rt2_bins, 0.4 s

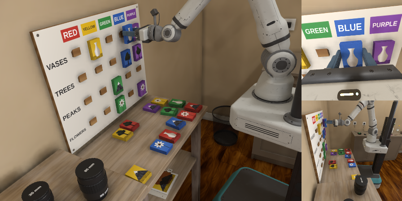R 657 257 1197, 98 19 0, 19 -98 0, 55. Camera -200 1028 1436, 62 -63 -47, -74 -66 -9

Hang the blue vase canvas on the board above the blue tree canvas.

0 147 132 127 128 128 128 129
